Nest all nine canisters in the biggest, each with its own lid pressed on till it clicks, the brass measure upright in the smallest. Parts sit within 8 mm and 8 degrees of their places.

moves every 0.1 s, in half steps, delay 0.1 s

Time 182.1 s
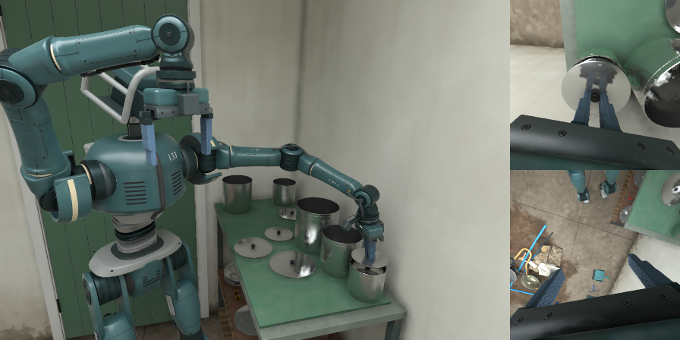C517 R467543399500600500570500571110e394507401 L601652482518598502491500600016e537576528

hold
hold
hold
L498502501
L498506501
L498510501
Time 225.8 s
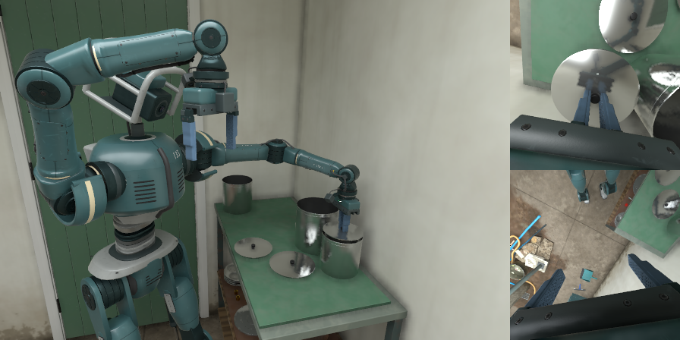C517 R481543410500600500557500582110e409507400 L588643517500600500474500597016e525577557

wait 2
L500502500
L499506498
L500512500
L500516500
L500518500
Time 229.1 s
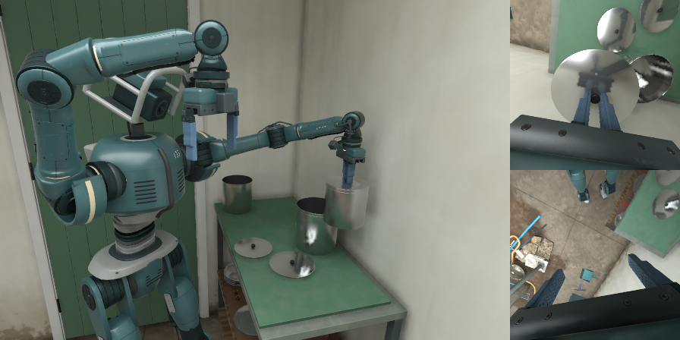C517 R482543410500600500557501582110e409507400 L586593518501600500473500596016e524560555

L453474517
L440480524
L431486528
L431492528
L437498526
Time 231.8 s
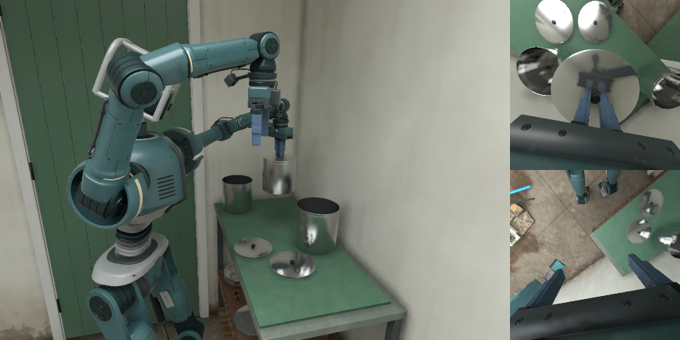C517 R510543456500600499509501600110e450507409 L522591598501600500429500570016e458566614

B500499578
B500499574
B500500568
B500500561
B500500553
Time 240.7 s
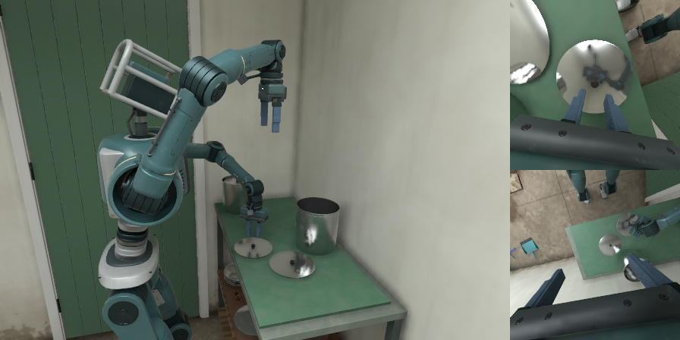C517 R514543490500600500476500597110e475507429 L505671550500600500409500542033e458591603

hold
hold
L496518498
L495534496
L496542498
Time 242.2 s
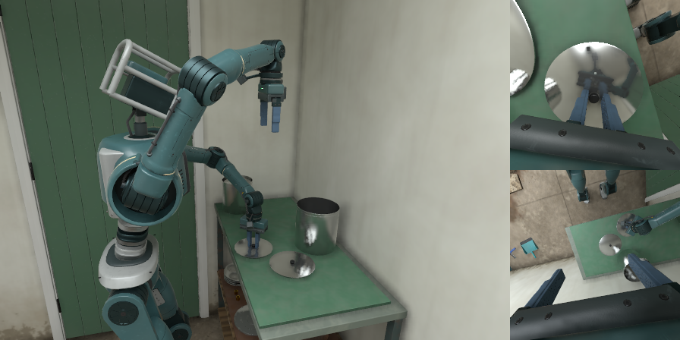C517 R514543490500600500476500597110e475507429 L504681549500600500409500542016e458596601

hold
hold
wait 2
L499486506
L498462514
L494434532
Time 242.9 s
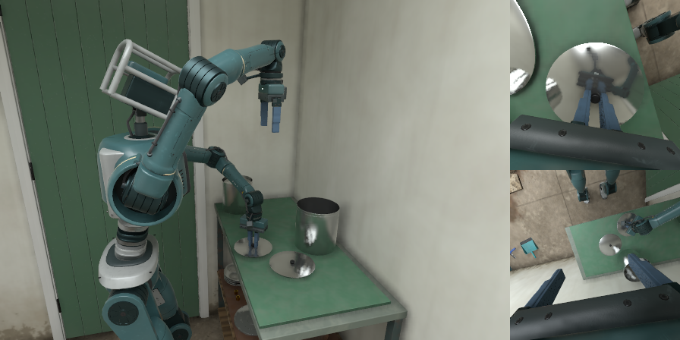C517 R514543490500600500476500597110e475507429 L504677551500600500409500542016e457594602

L488422551
L483420569
L482426577
L480430584
L478434588
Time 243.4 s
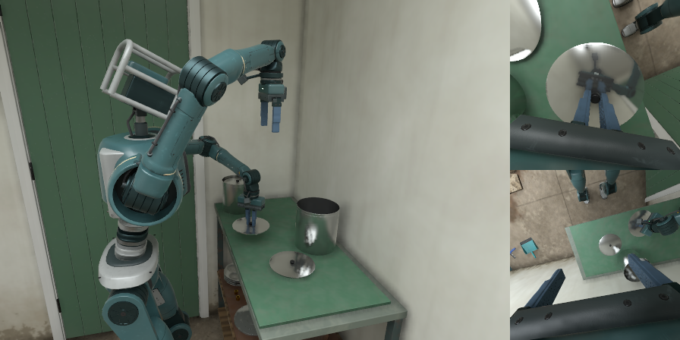C517 R514543490500600500476500597110e475507429 L499657570500600500409500542016e443584614

L478440588
L478442593e433466527
L478446593500500500500
L478448595
L476452596
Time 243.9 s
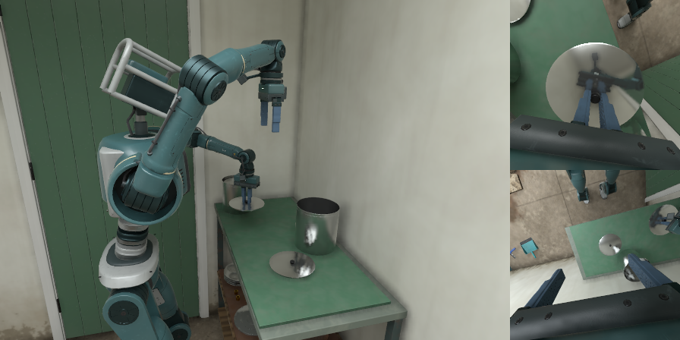C517 R514543490500600500476500597110e475507428 L494643594500600500409500542016e426576621

L477452598
L479456597
L476458599
L476462599
L475466602
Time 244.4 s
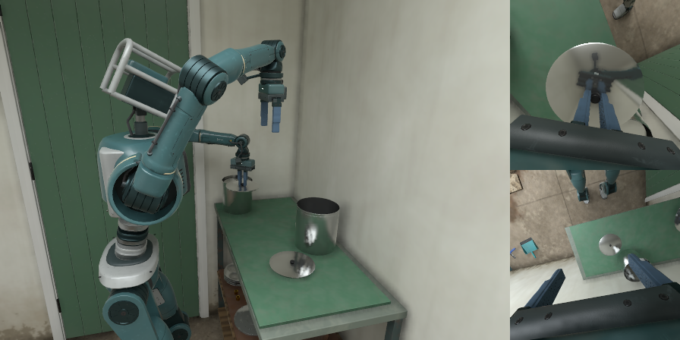C517 R514543490500600500476500597110e475507428 L488632620500600500409500542016e414574622

L477472604
L475478605
L477490604
L477504601
L483524582502500499500
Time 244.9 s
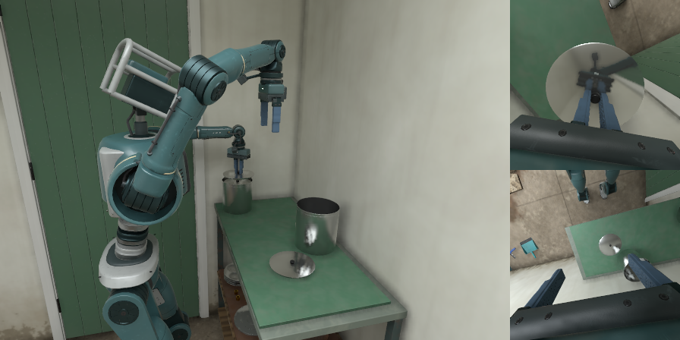C517 R514543490500600500476500597110e475507428 L483629645500600500409500542016e411574623

L488540558
L494544532e508502501
L498538514
L500520503
L500508500
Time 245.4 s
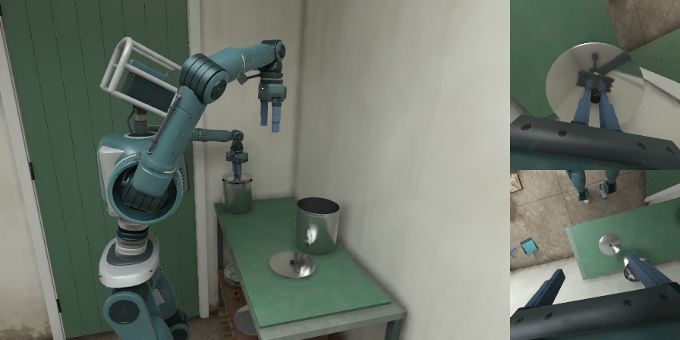C517 R514543490500600500476500597110e475506428 L481638653500600500409500542016e413575622

L500500500
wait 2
L502502499
L503508500498500501500
L503512500
L502516499
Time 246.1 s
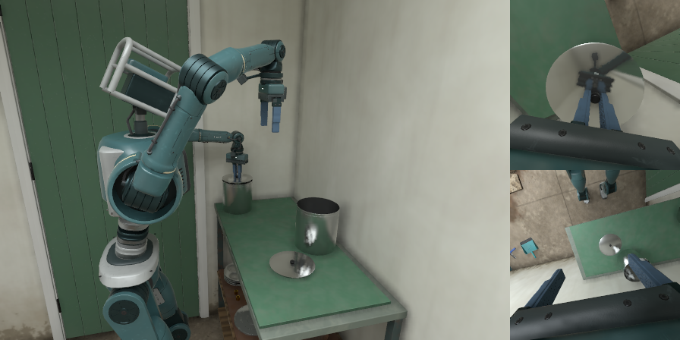C517 R514543490500600500476500597110e475506428 L482640653500600500409500542016e414575622

L502516499
L500518500
L500524500
L500532500
L500538500
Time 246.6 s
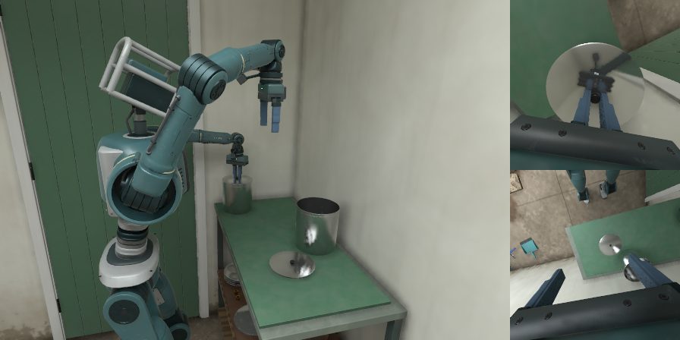C517 R514542489500600500475500597110e475506428 L482641653500600501409500542016e414575622

L500542500
hold
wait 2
L500530500
L500520500
L502506499
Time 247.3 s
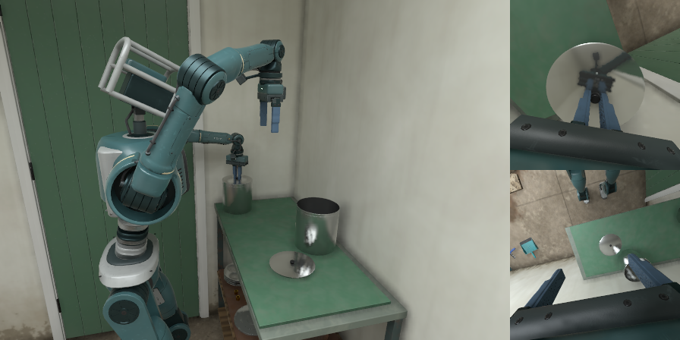C517 R514543489500600500476500597110e475506428 L482641653500600500409500542016e414576622

L502490499
L502474499
L502456496
L505438494
L509432489
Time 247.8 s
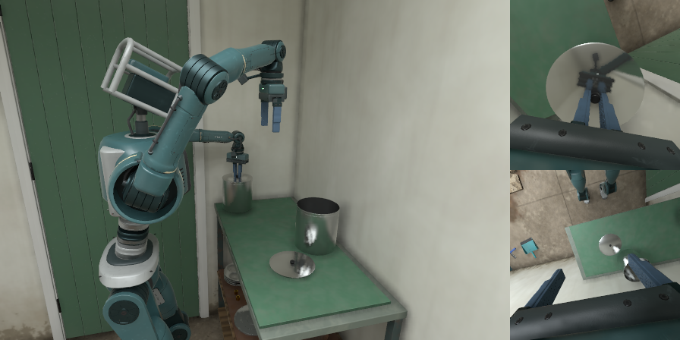C517 R514543490500600499476501597110e475506428 L482633653499600500409499542016e414575622

L513422488
L517422483
L520416480
L522416476e519476496
L527412476500502497500e528472497
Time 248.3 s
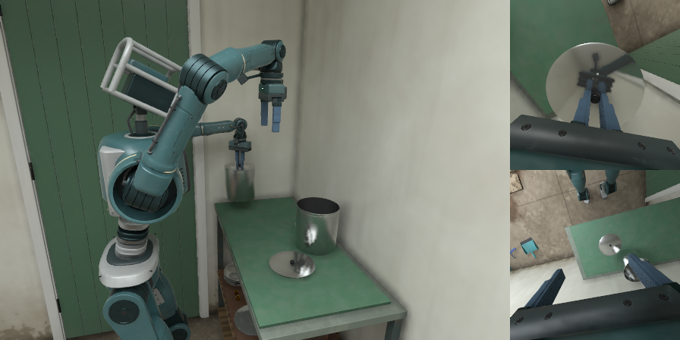C517 R514543490500600499476501597110e475506428 L486617649499600500409499542016e417570622

L529412472e528474494
L530414470e532474494
L527420473e530474490
L524430475
L522436476500502500500
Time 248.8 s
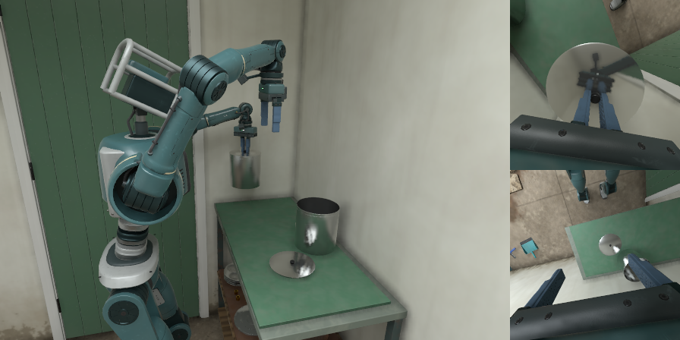C517 R514543490500600499476501597110e475507429 L494598642500600500410500543016e425564620

L522442479
L519448481
L514458485
L512464486
L509470489
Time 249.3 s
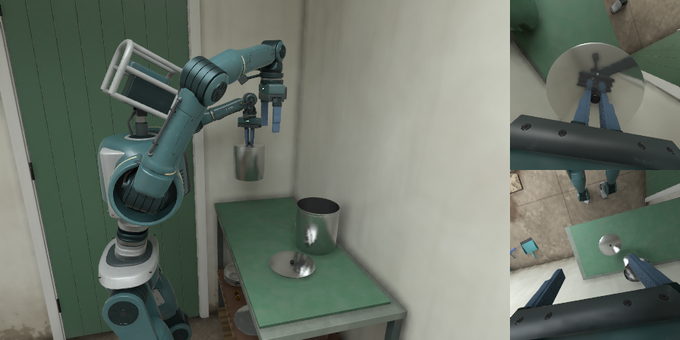C517 R514543490500600499476501597110e475507429 L498587638500600500410500543016e431559618

L506476491
hold
L500488497
hold
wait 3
L496490495
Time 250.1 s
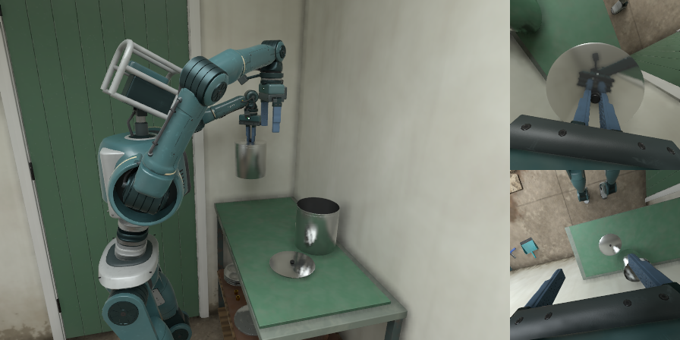C517 R514543490500600499476501597110e475507429 L499585637500600500410500543016e433558617

hold
hold
L499490496
hold
hold
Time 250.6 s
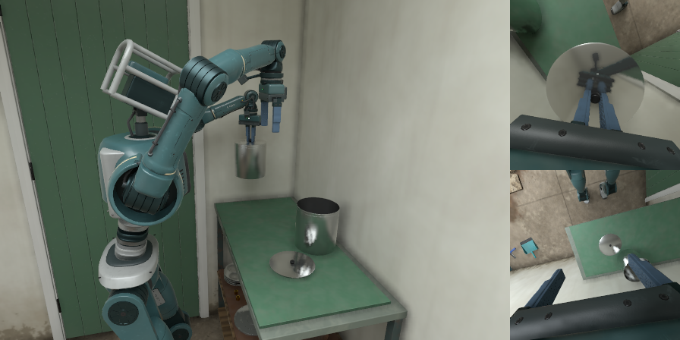C517 R514543490500600499476501597110e475507429 L499585637500600500410500543016e432558617

L499490498
B500500497
B500501488
B499503475
B498505462
B498506450
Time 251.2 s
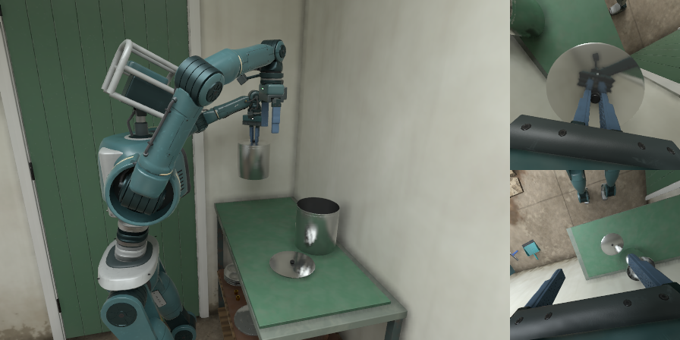C517 R514543485500600499482501598110e470507426 L508585632500600500413500549016e440558616

B498508440
B497509432
B497509426
B497509423
B497510421
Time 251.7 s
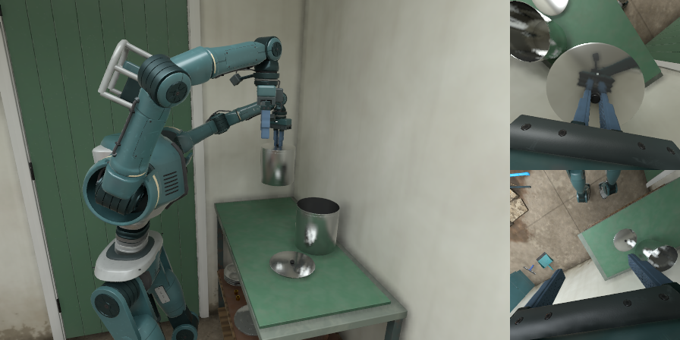C517 R508543463500600500506500600110e451507417 L538585608500600500427500569016e469558609

B497510420
B497510424
B497509429
B497508438
B498506447
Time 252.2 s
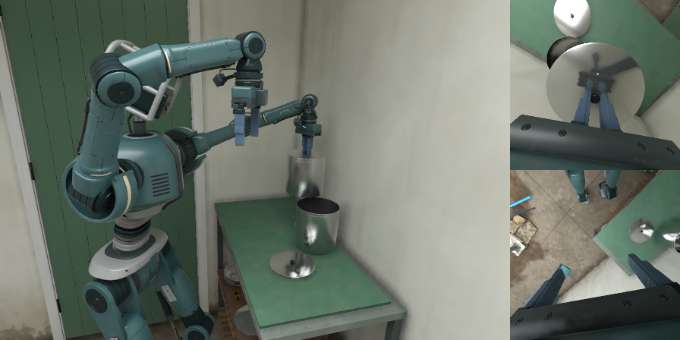C517 R496543443500600500532500595110e429507413 L564585574500600500448500585016e496558594

B499505457
B499504470
B499502483
hold
hold
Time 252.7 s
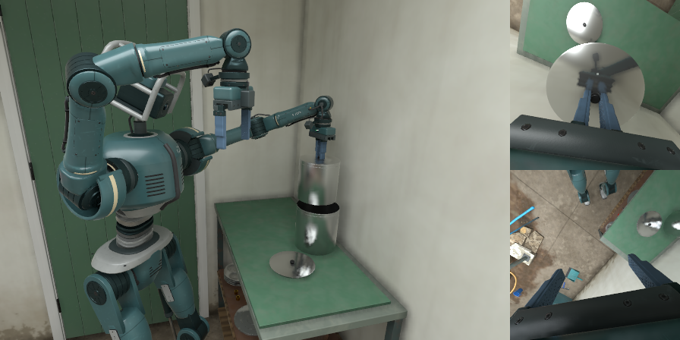C517 R490543436500600500541500591110e421507413 L570585561500600500456500590016e506558587

hold
hold
hold
hold
L503494498
L506498495500502500500
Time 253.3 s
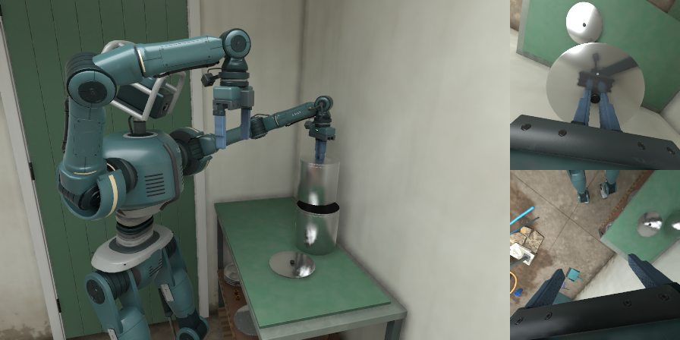C517 R491543436500600499541501591110e421507413 L571586561500600500456500590016e506558586

L508506494
L505510496
L502510499
L497506500
L496500498
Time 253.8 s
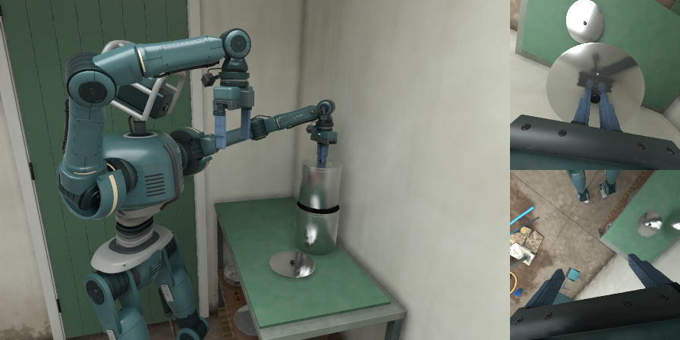C517 R491543436500600499541501591110e421507413 L572590560500600500457500590016e506560586

hold
hold
hold
L501498502
L505508504503502500500
L505518504
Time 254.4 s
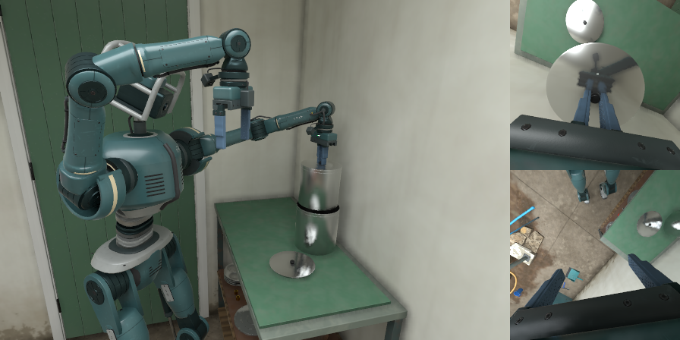C517 R491543436500600499541501591110e421507413 L573593561499600501458499591016e506561586

L502524499
L496530498
L494540499
L497550500
L499562498500498500500
